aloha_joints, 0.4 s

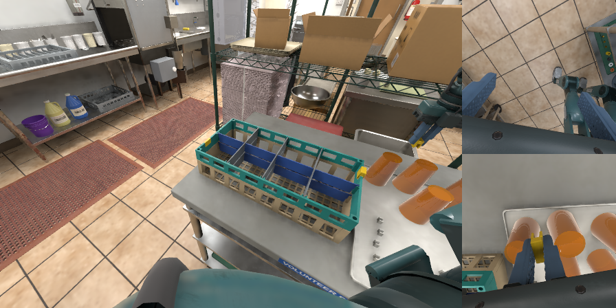R joints 88 77 -79 37 -95 95 -2, 355 -732 172, 2 3 -100, -63 -77 -3, 13. L joints 109 83 -91 106 -82 107 -155, 375 434 256, 0 0 -100, 0 -100 0, 110. Torso joints 433. Base. Head -18 42. Camera 110 -25 517, 71 -23 -67, -30 -95 0
[1.900, 1.446, -1.581, 1.855, -1.438, 1.861, -2.712, 1.00, 1.528, 1.349, -1.381, 0.639, -1.662, 1.652, -0.029, 0.12, 0.433, 0.000, 0.000, 0.000, -0.309, 0.732]

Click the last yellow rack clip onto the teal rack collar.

[1.899, 1.445, -1.582, 1.854, -1.439, 1.860, -2.713, 1.00, 1.528, 1.348, -1.381, 0.638, -1.661, 1.652, -0.029, 0.00, 0.433, 0.009, 0.009, 0.009, -0.309, 0.732]
